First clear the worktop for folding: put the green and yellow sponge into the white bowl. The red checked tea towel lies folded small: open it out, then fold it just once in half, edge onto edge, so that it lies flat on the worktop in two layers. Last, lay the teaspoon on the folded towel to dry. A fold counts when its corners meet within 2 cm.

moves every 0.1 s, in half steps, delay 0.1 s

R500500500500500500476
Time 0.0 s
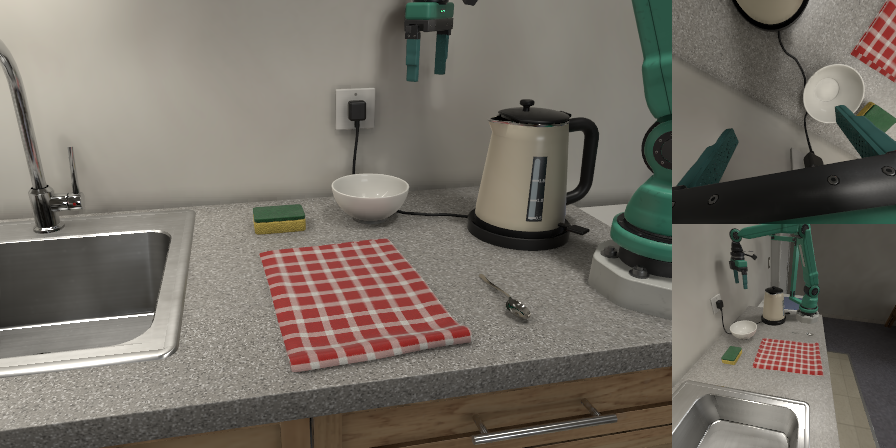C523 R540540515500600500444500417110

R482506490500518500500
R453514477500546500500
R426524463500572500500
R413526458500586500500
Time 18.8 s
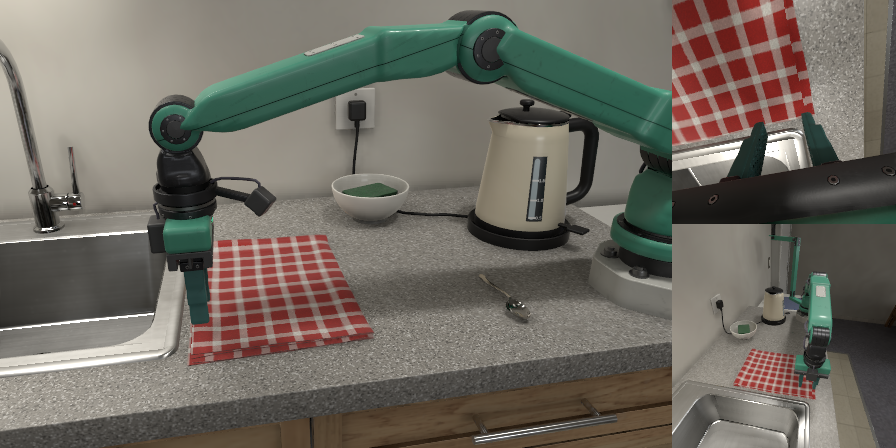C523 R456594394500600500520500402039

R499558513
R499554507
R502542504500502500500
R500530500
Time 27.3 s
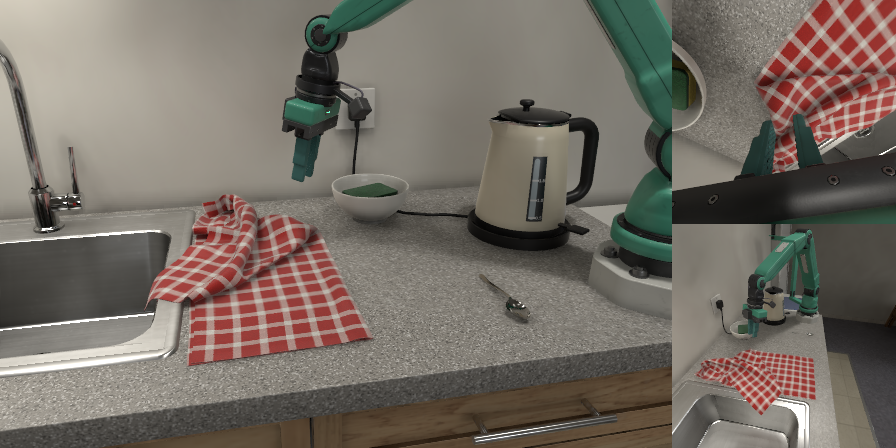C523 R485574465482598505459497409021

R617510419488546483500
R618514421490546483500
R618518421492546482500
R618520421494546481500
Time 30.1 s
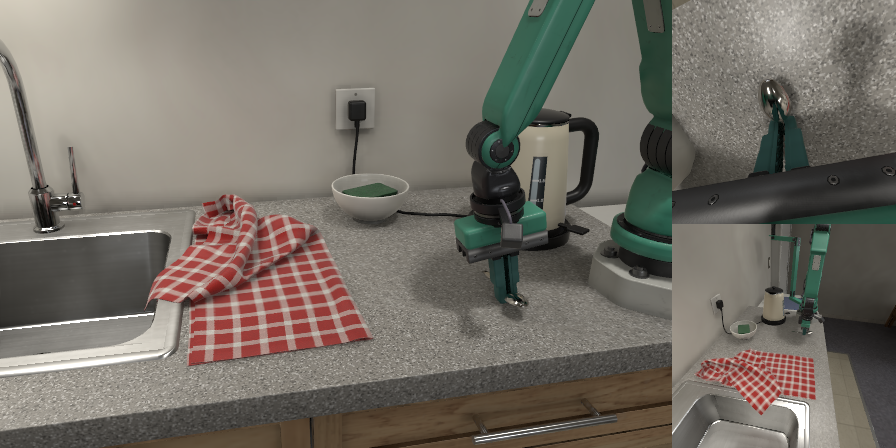C523 R558605420520598503403520484004

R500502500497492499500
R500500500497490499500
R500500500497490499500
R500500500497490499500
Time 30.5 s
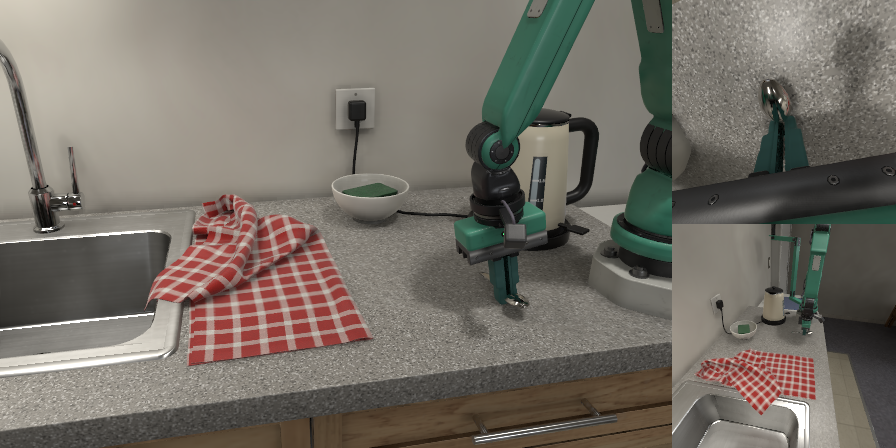C523 R558605420520598503404520478004

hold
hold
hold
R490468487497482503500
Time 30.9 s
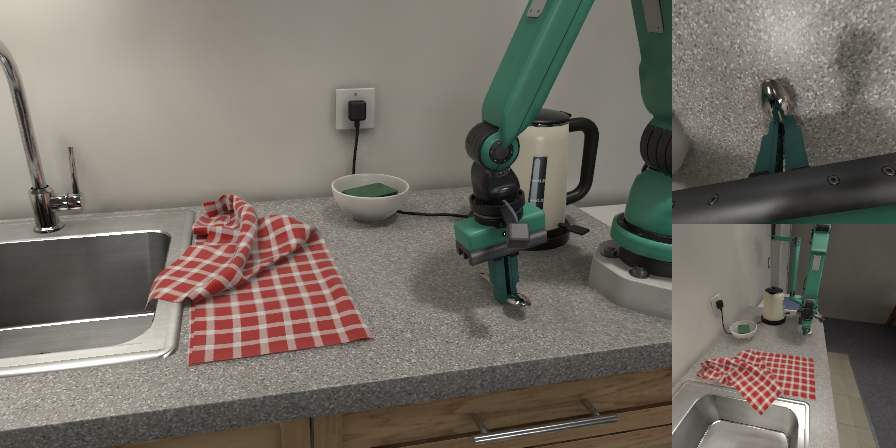C523 R558605420520598503405520476004

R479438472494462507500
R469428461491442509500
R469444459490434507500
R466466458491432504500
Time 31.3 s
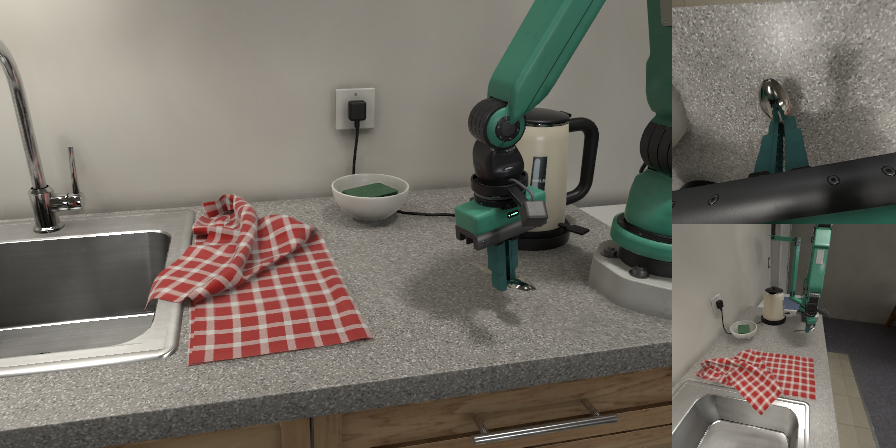C523 R554595414515599504415515450004

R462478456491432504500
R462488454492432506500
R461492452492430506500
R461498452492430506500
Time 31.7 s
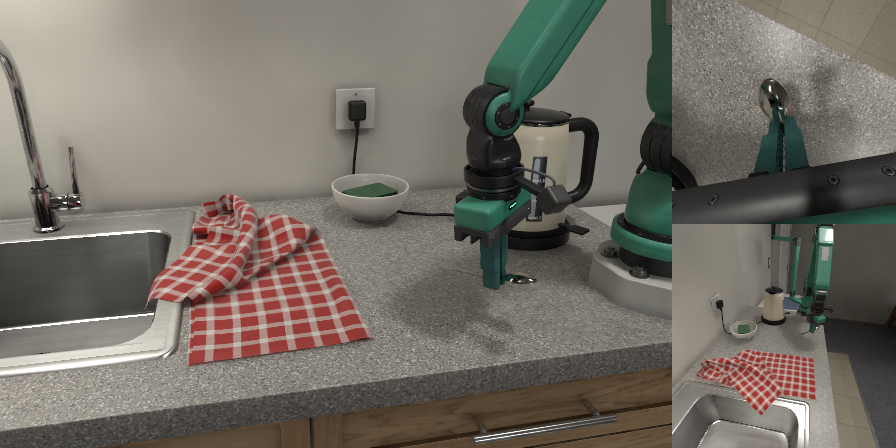C523 R548593407511599504437510423004

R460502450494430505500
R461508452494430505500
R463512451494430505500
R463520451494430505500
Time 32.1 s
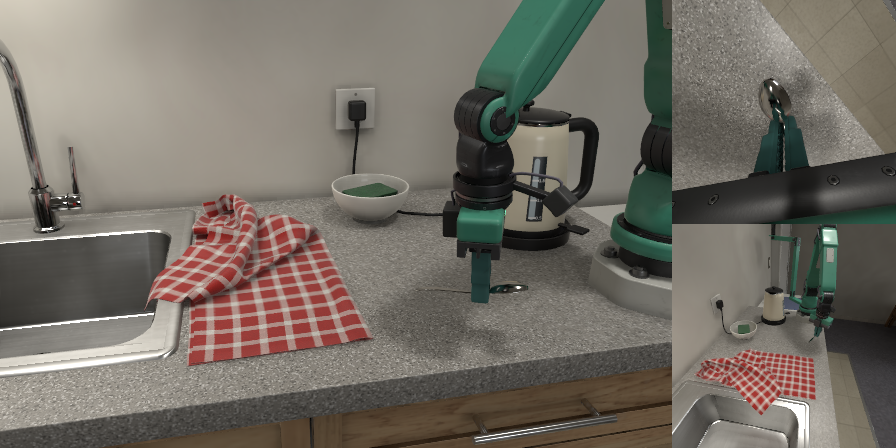C523 R541593397507600503479504402004

R463526453494434505500
R466534458494444507500
R472540467496456506500
R479546472496472506500
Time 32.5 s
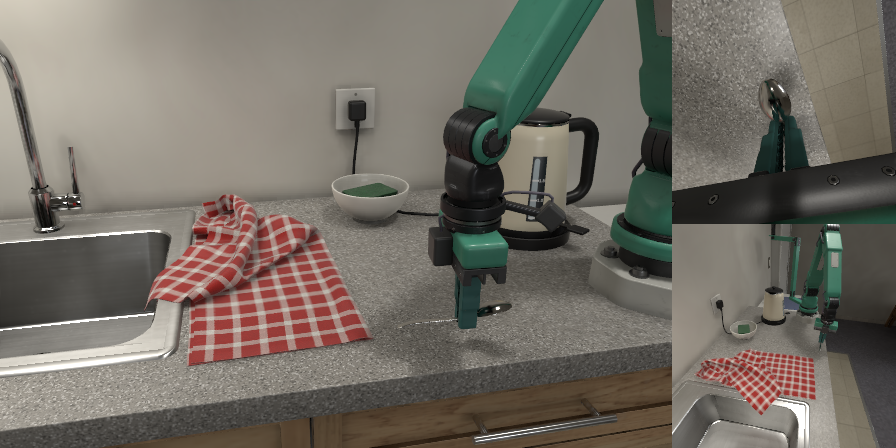C523 R536598391503600502510501401004

R485548481498486505500
R491536489498494505500
R496518495
hold
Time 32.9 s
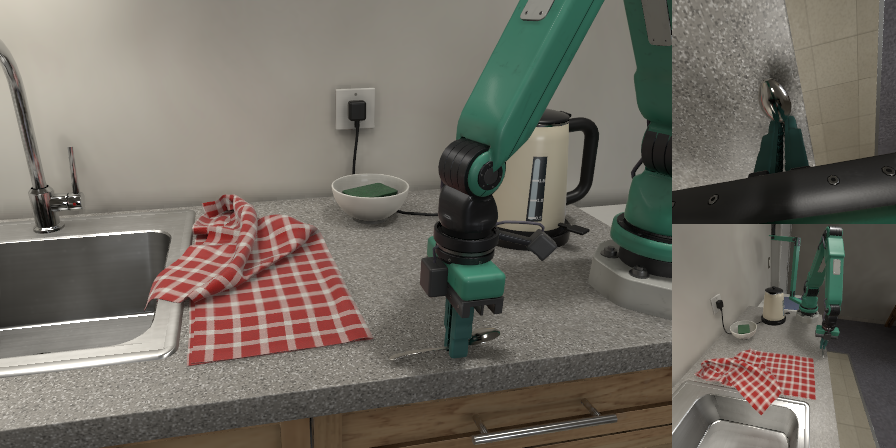C523 R533605387500600500520500402004

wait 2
R500498500500500500511
R500496500500500500517
hold
R500490500
